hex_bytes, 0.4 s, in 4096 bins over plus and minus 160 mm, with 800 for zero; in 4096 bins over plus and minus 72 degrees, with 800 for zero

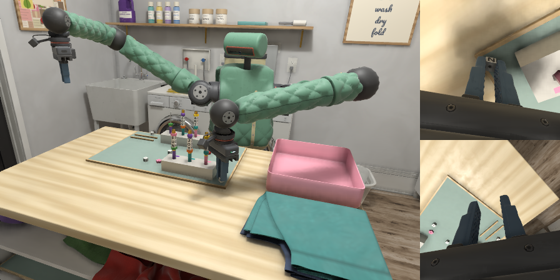R -552 173 1052, 0 100 0, -60 0 80, 28. L 52 422 773, 1 100 0, -48 1 88, 14. Camera 1322, 1 36 93, 100 -3 0

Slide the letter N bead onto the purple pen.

7FC8027FD800800800BF07F781B3D27FF80C760EB6
